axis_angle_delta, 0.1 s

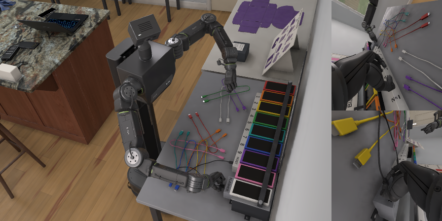R 615 -241 18, 62 19 -76, -31 95 -2, 5, tips 14 27 91, 15 50 93, 5 38 52, -9 37 47, -19 35 43. L 408 256 141, 34 7 -94, -20 98 0, 15, tips 14 -20 90, 14 -59 91, 5 -37 62, -8 -34 55, -18 -33 50. Base. Camera 984 -962 1370, -47 52 -71, 81 57 -11

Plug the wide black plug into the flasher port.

right position: 0.4 0.2 0.4; rotation: -0.70 0.48 -0.53 6.6; gripper: 0.0; thumb: 0.5 2.7 -2.0; index: 0.6 -2.5 -2.1; middle: 0.0 0.1 -0.1; ring: 0.0 0.0 -0.1; little: 0.0 0.0 0.0
left position: 0.1 0.0 0.0; gripper: 1.6; thumb: 0.0 0.1 0.0; index: 0.0 0.0 0.0; middle: 0.0 0.0 0.0; ring: 0.0 0.0 0.0; little: 0.0 0.0 0.0
base: 0.0 0.0 0.0
